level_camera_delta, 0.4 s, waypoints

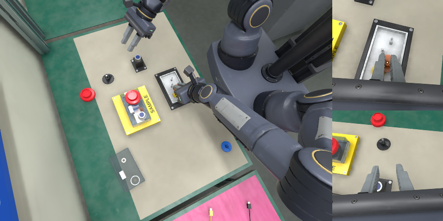R -106 568 443, -52 74 -42, -62 0 79, 32. L 97 642 308, -37 77 52, 82 1 57, 10. Camera 687, 7 95 30, 100 -7 0

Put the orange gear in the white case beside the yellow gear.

R500500500 L499506500501499499510
